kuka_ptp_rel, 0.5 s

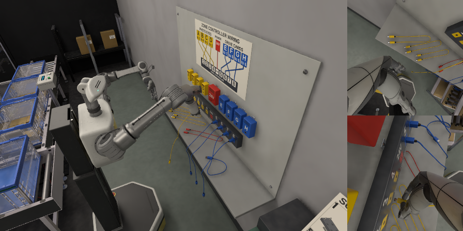R joints 115 18 -121 67 -61 46 -9, 715 123 923, 47 61 -64, -4 -71 -71, 3, tips 17 32 122, 20 53 124, 7 49 67, -11 47 60. L joints 10 86 -5 92 -61 89 -109, 463 408 990, -24 -89 -38, -37 -28 89, 104, tips 9 10 133, 25 -112 135, 6 -113 135, -11 -113 131. Torso joints 633. Base. Camera 160 -1030 1856, 24 76 -60, 93 -37 -10

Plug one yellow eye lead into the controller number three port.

R: PTP_REL {A1 0.00, A2 -0.12, A3 0.07, A4 -0.23, A5 0.10, A6 0.14, A7 -0.10}
R: GRIP(0.0)
R: SET_middle({middle_x 0.0, middle_y 0.0, middle_z 1.1})
